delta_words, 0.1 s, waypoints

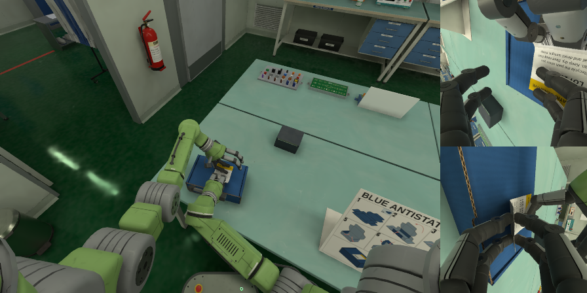R -3 728 391, 23 59 77, 17 -81 56, 0, tips 19 -7 146, 18 7 147, -18 6 146, -18 -7 147. L 56 713 453, 69 70 -19, -67 71 19, 66, tips 19 39 147, 18 -43 146, -18 -42 147, -18 39 147. Base. Head 0 52. Camera 1658, 0 78 62, 100 0 0

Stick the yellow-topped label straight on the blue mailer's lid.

R away 2 tipaway 1 open 1t500498500i500502500m500501500r500498500 L left 2 down 12 near 2 tipnear 1 close 31t500490498i500525496m500524496r500480496 B500500500 E501500
